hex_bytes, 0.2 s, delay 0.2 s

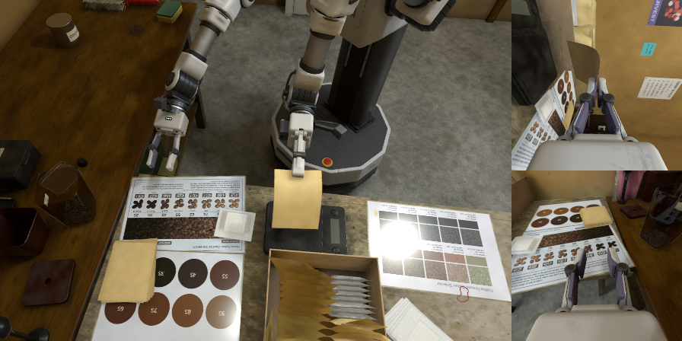R -239 723 495, -19 31 -93, -98 0 20, 36. L 89 628 406, -11 4 -99, 0 -100 -4, 1. Camera 787, 0 84 55, 100 0 0

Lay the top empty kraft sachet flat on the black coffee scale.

8008008008008008009F77FF804800800800800E0E
